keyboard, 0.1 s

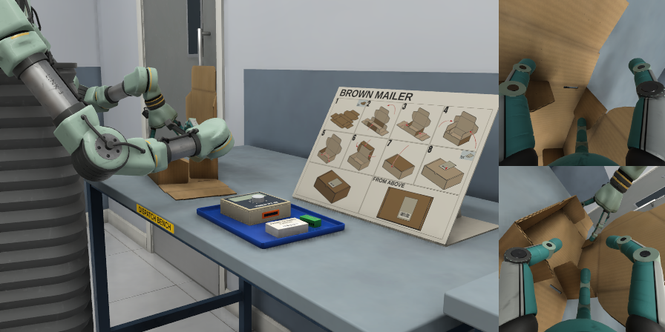R -170 227 1388, -38 24 90, 80 -41 44, 69, tips 0 -42 146, 43 25 147, -28 24 145. L -239 267 1637, 33 91 27, 24 -36 90, 142, tips 0 82 146, 71 -41 146, -70 -41 147. Base. Camera 1125, 0 20 98, 100 0 0

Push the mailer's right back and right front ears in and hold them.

R> z13 L> a13 f1 w7 k3 j2
